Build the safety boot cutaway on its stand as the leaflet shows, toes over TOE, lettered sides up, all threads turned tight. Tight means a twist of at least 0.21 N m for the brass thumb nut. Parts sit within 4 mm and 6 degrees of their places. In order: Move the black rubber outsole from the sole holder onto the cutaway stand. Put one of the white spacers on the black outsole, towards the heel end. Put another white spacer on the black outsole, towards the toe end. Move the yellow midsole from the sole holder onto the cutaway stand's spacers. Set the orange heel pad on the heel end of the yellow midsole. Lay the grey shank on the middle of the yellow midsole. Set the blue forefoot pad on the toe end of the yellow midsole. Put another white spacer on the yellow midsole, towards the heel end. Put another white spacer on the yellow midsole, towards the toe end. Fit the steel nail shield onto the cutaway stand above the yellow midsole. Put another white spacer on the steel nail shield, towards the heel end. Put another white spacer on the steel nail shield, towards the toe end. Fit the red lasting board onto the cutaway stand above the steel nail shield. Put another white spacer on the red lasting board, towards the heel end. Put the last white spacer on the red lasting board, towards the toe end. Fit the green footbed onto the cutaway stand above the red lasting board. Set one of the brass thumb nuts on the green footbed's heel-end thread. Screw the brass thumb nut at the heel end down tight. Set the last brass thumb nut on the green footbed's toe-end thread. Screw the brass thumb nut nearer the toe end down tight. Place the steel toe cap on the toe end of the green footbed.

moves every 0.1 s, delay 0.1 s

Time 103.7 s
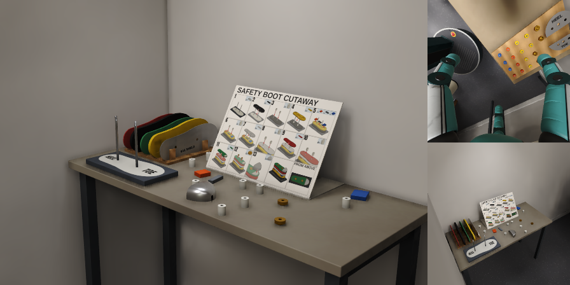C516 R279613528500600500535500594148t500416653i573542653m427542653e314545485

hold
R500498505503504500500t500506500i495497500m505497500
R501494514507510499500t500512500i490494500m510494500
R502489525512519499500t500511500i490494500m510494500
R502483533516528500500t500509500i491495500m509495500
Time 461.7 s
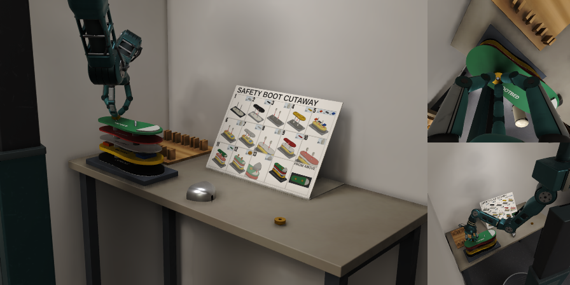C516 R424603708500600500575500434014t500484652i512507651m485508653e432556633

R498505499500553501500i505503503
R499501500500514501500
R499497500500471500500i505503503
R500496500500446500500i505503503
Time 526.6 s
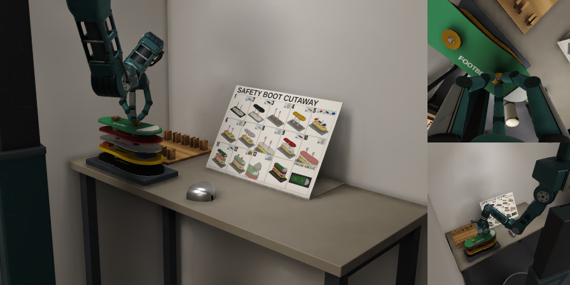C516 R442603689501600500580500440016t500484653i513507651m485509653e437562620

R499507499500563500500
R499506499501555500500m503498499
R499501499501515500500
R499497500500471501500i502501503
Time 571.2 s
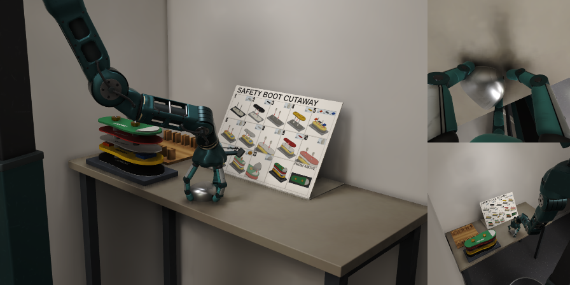C516 R502646630500600500469500405075t500442652i522513652m453527654e440561594

Rt500528496
Rt500530496
hold
hold
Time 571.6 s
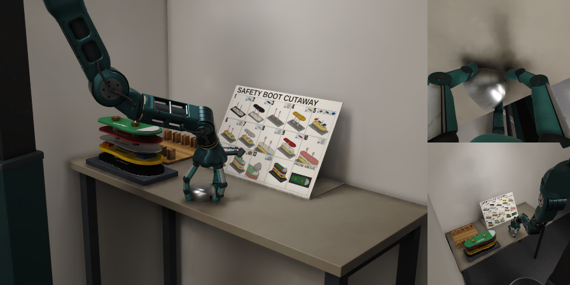C516 R502646630500600499469499405074t500449652i522513652m449530654e440561594

hold
R500492500
R500483500
R500475501
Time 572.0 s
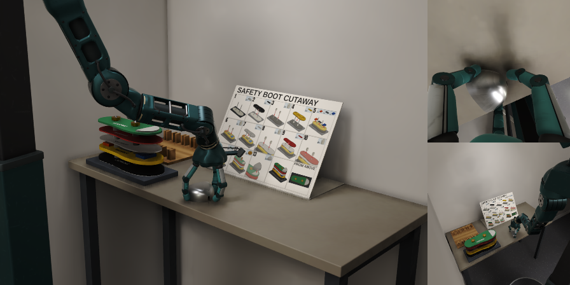C516 R502646630500600499469499405074t500454653i522513652m445532654e439562593

R498472503
R491470508500499501500
R484467514501498501500
R478468520501498500500
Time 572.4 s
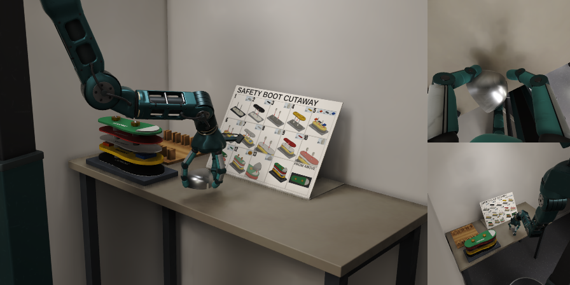C516 R501634631500600500469500405073t500455653i522513652m444532654e435563592

R475469523500498500500
R473471524500498501500
R474471524500498501500
R475471525500498500500
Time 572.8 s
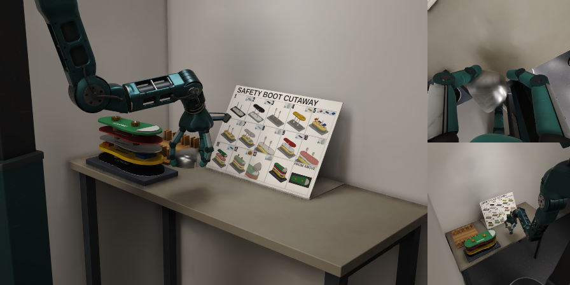C516 R492623639500600500472500404073t500455653i522513652m444532654e427565592

R475471526
R475472526499499500500
R475472527
R475473529500499500500
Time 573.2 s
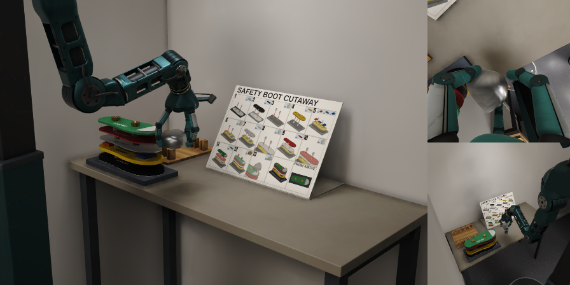C516 R481610650500600500474500403073t500455653i522513652m444532654e424566594

R475475530500498500500
R474478531
R474482532500498501500
R474491530500497501500
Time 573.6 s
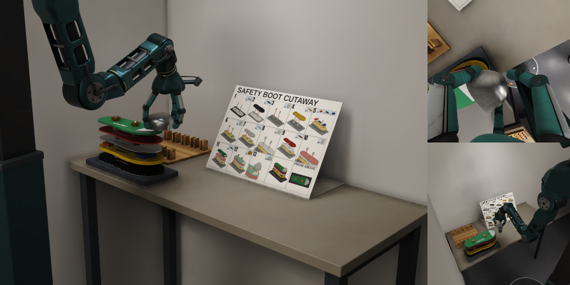C516 R472601661501600499476499403073t500455653i522513652m444532654e424565600

R477499526500497501500
R484507517501498501500
R492510509
R497509503
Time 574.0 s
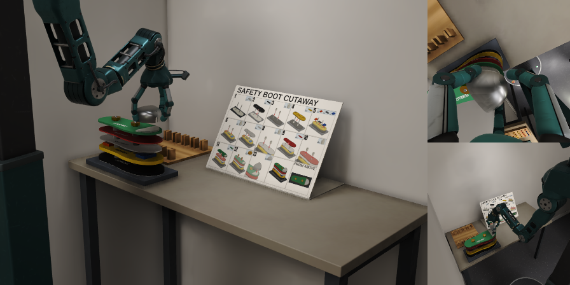C516 R461598673500600499479499402073t500455653i522513652m444532654e423564604

R499504501
hold
hold
hold
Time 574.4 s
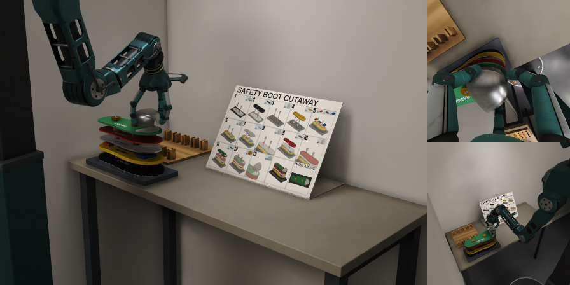C516 R460601674500600500480500402073t500455653i522513652m444532654e423564604

hold
hold
R500503499498497498500
R500507499497495496500
R499509499496495495500
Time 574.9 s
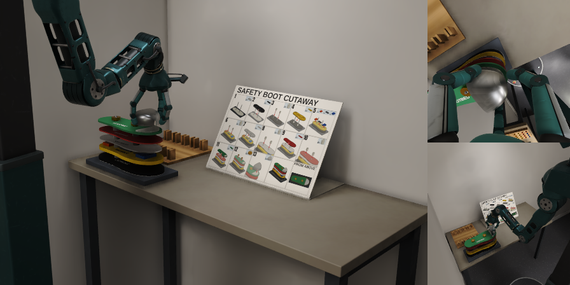C516 R460601674500600499481499402073t500455653i522513652m444532654e423564604

R499509499497496496500
R499508499
R500507499500499499500
R500504500
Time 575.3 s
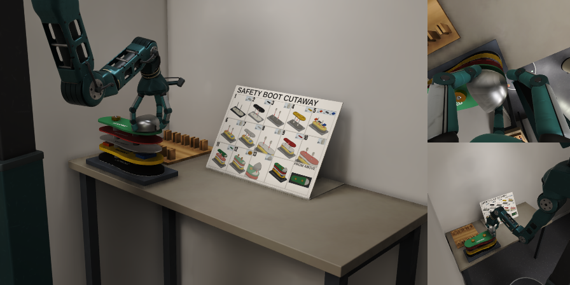C516 R460604673506600495486496401073t500455653i522513652m444532654e422564604

R499504501
R499504501499500500500
hold
hold
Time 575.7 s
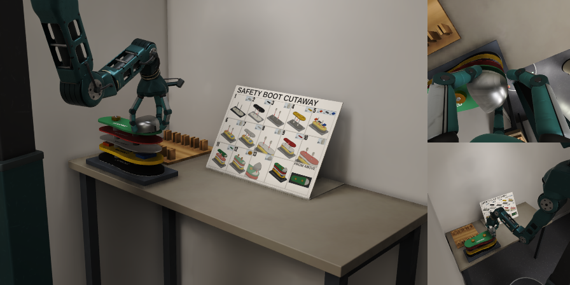C516 R460605673507600496487497401073t500456652i522513652m443533653e421564604

R499499500
R499495500
R499492501
R500491501
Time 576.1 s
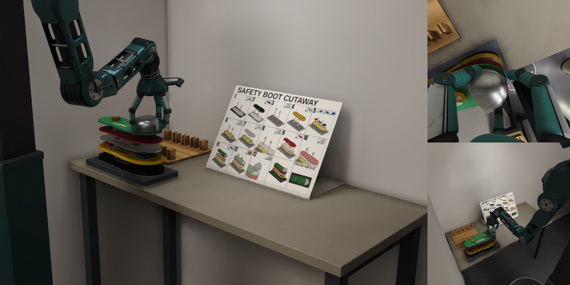C516 R460604673507600495487496401073t500457652i522513652m443533653e421564604

R500494500
R500497499
hold
hold
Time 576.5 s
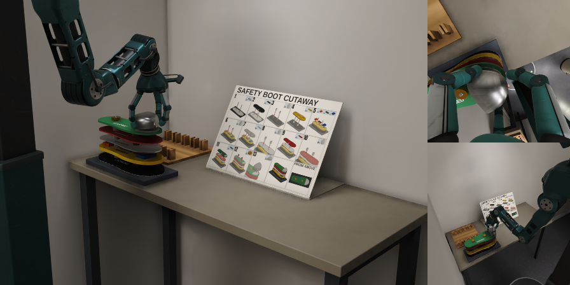C516 R460602673507600495487496401073t500457652i522513652m443533653e422564604

hold
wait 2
R505502501502501502500
R508505502503502504500
R507507502502502503500
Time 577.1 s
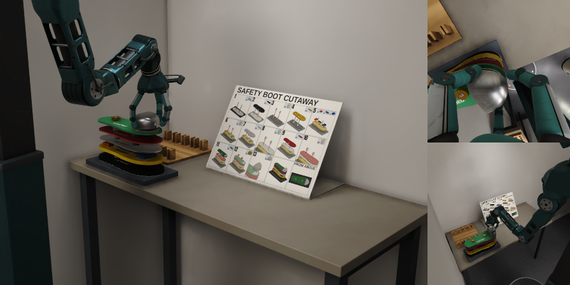C516 R461603674505600497486497401073t500457652i522513652m443533653e422564604

R503507502
R500506501
R498504502
hold
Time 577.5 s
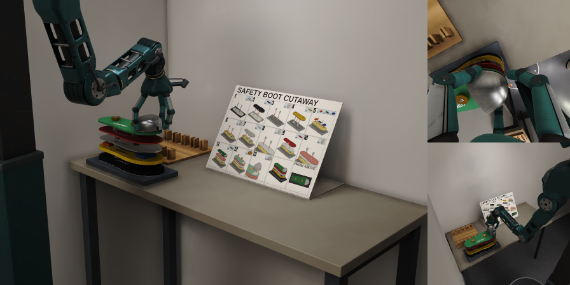C516 R462605674503600497485498401073t500457652i522513652m443533653e423564605

hold
hold
R499499501
R499495500
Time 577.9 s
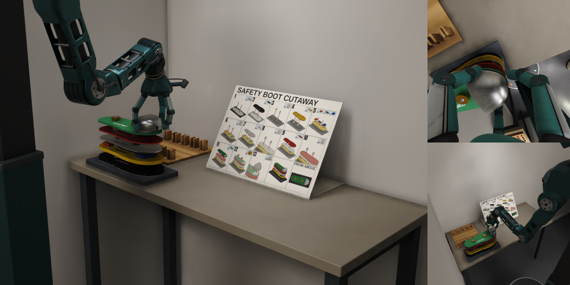C516 R462605675502600497485498401073t500457652i522513652m443533653e423564605

R499492501
R500491500
hold
R500497499
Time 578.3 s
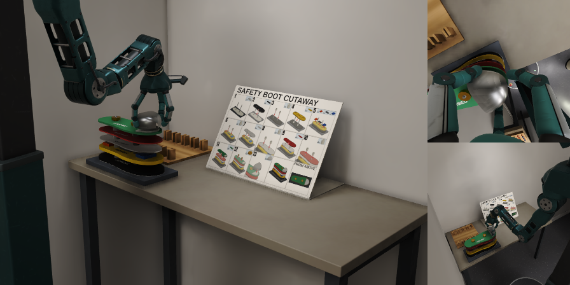C516 R462602675503600497485498401073t500457652i522513652m443533653e423564605

hold
hold
hold
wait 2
R501504499
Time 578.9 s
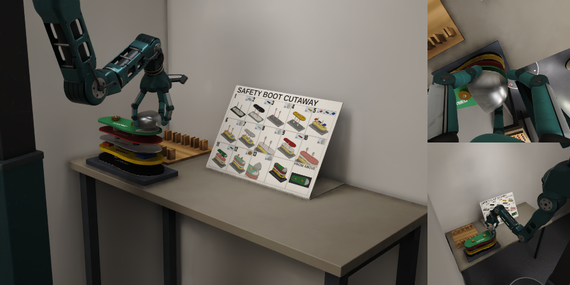C516 R461602675503600497485498401073t500457652i522513652m443533653e423564605

R502508498499500501500
R501509499
R501507500
R499505501
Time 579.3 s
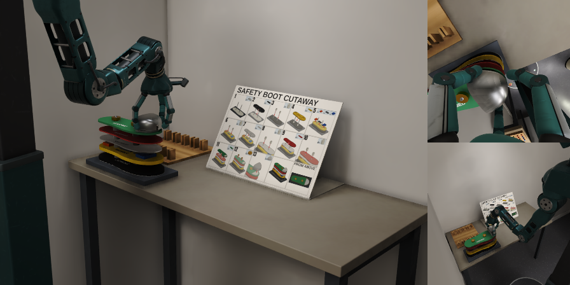C516 R462605674502600497485497401073t500457652i522513652m443533653e423564605

R498504501
hold
hold
hold
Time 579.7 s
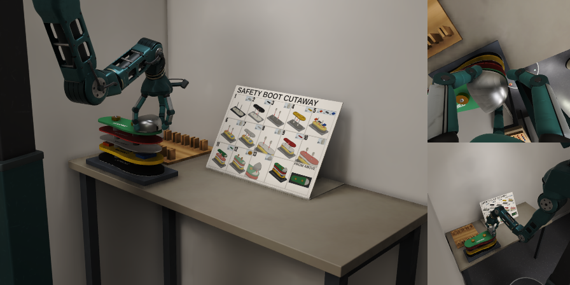C516 R462605675502600497485497401073t500457652i522513652m443533653e424563605

R499499501500500499500
R499495501
R499492500
R499492500
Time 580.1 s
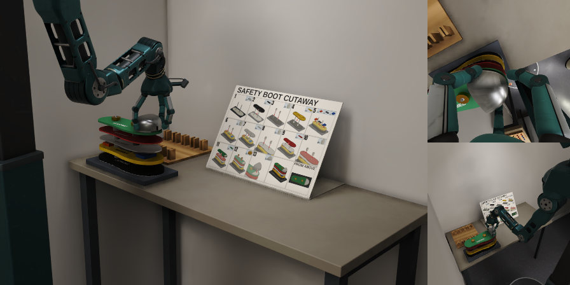C516 R462605675502600496485497401073t500457652i522513652m443533653e424563606

R500494500
hold
hold
hold
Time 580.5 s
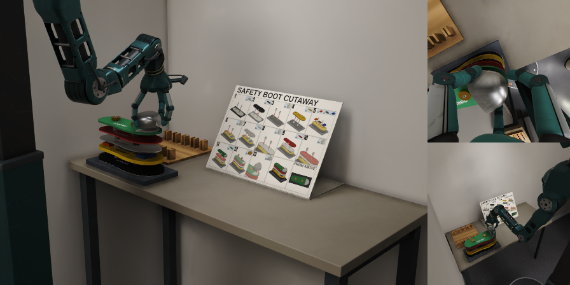C516 R461602675503600497485497401073t500457652i522513652m443533653e424563606

hold
hold
R500499499
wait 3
R500502499499499499500
R500503497498499499500
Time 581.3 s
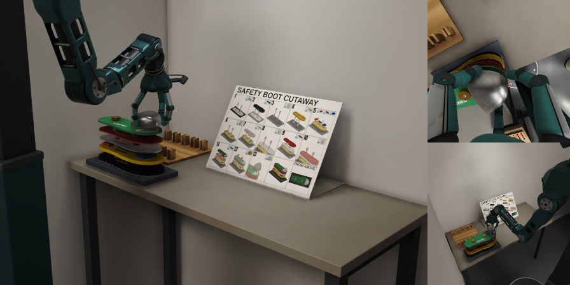C516 R462602675503600497485497401073t500457652i522513652m443533653e424563606

R500505497
R500505498
R500506499
R500505500
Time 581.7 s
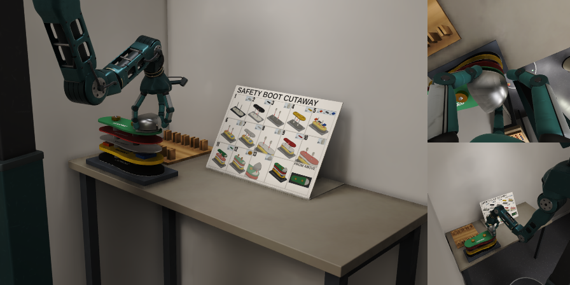C516 R462604674504600495486495401073t500457652i522513652m443533653e423564605

R499504501
R498503502
hold
hold
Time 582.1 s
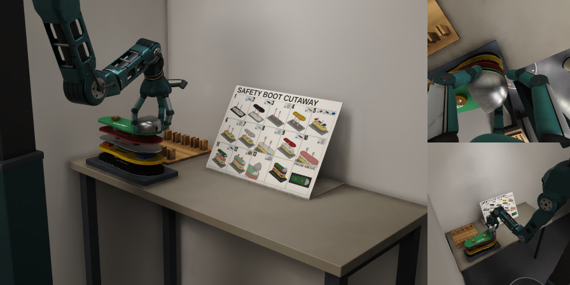C516 R461606674504600495486495401073t500457652i522513652m443533653e423564605

hold
R500501501
R499501502
R499501502
hold
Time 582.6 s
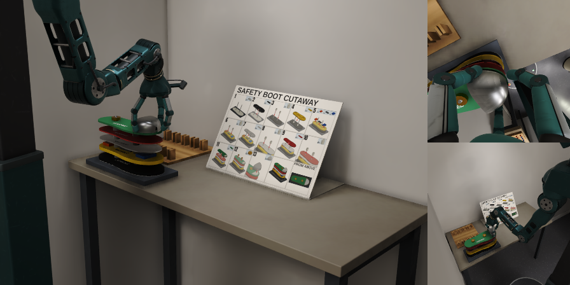C516 R461606674503600495486495401073t500457652i522513652m443533653e423564605

hold
R500501500500500499500t500487500m498501501
Rt500471498m494503501
Rt500471498
Rt500477497m493504500
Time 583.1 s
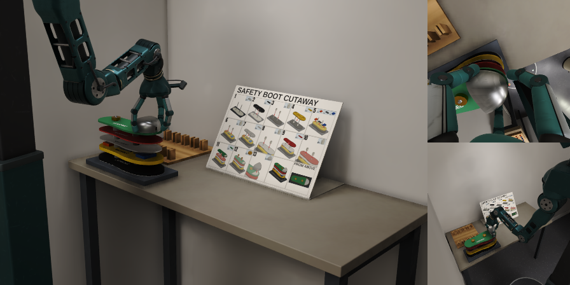C516 R461606674504600495486495401083t500445652i522513652m441534654e423564605

Rt500496500m492505498
Rt500504502
Rt500507502
Rt500505501
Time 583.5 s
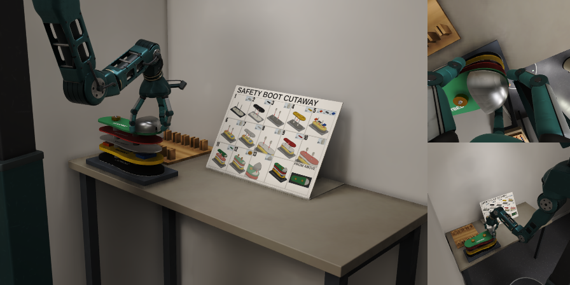C516 R461607675504600495486495401101t500428651i522513652m432539653e423564605

hold
hold
R500490500t500505500i532519500m515491500
R500480500t500499500i537521500m511494500
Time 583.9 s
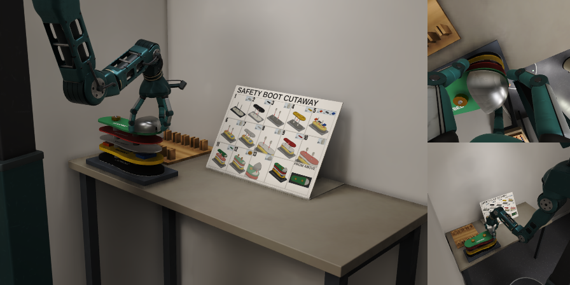C516 R461606675504600495486495401099t500433652i523513653m431540653e423564605

R500471501t500493501i536521499m503499500
R500468500t500487500i524514498m491505499
R502466503501500499500t500489500i514508499m490506500
R505466507504500498500t500492500
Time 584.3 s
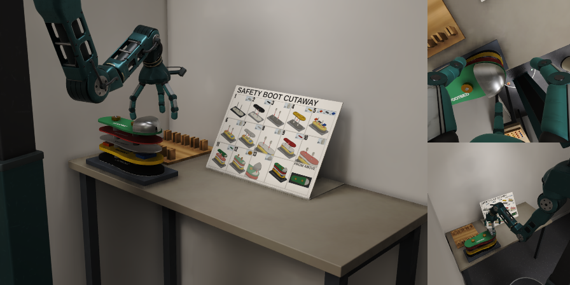C516 R461594675504600495486496401134t500425653i564537653m435538653e424563608

R509463515508500495500m498501500
R513458522512500493500t500499500
R514456524512500492500t500501500
R514459522510500494500
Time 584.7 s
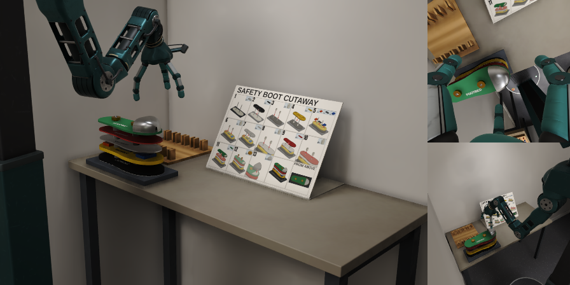C516 R465578682512599508486510401143t500419653i569540653m431540653e427561612

R511468518508500495500
R507478512506500497500
R503489505
R501495502
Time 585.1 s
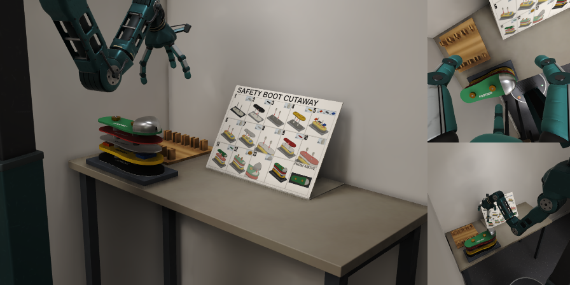C516 R469566689518597518487520403143t500420653i569540653m431540653e430557618

hold
hold
hold
hold
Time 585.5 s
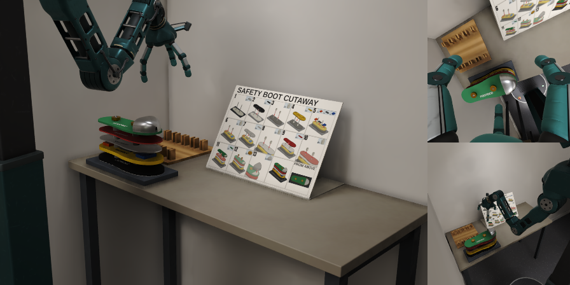C516 R469566689518597518487521403143t500420653i569540653m431540653e431557619

hold
hold
hold
hold
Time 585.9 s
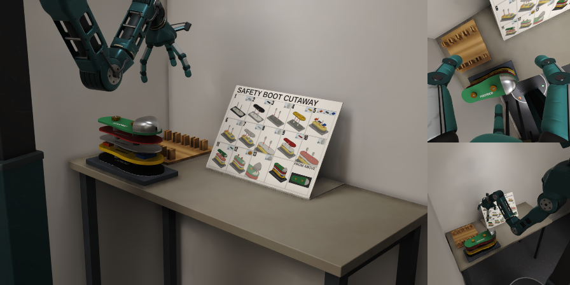C516 R469566689518597518487521403143t500420653i569540653m431540653e431557619

done
